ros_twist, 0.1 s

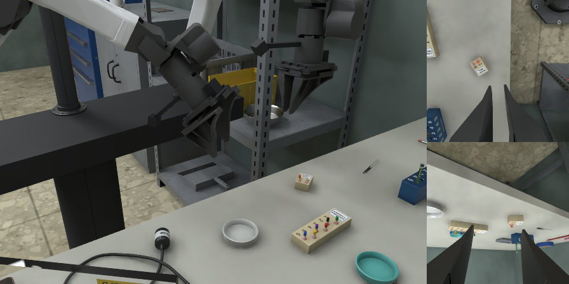R 377 173 94, 57 38 -73, -46 88 11, 60. L 443 304 168, 7 -8 -99, -100 0 -7, 16. Camera 926 -258 461, -71 54 -46, 61 80 0

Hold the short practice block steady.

right_twist: {linear: {x: 0.126, y: 0.184, z: -0.074}, angular: {x: -0.02, y: -0.41, z: 0.09}}
right_gripper: {position: 0.060}
left_twist: {linear: {x: 0.139, y: -0.019, z: -0.098}, angular: {x: 0.14, y: 0.19, z: -0.52}}
left_gripper: {position: 0.016}
